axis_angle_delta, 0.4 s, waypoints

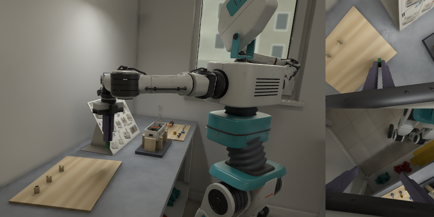R 319 -320 309, 0 0 -100, 0 100 0, 128. L 360 484 143, 0 1 -100, 24 -97 -1, 11. Base. Camera -560 860 486, 79 -57 -20, -58 -82 6

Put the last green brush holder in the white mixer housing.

right position: 0.0 0.0 0.0
left position: 5.2 -14.7 3.5; rotation: -0.03 0.02 1.00 13.5; gripper: 0.0
base: 0.0 0.0 0.0
